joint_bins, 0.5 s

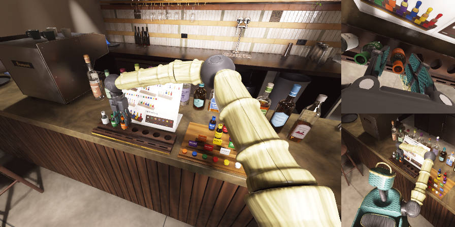R joints 107 14 65 77 111 75 -89, 845 61 84, -1 0 -100, -56 -83 1, 52. Torso joints 672. Base. Head -16 36. Camera 135 -24 615, 78 -22 -59, -27 -96 0

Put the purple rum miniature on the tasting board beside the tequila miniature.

150 151 134 155 135 142 131 128 128 128 128 128 128 128
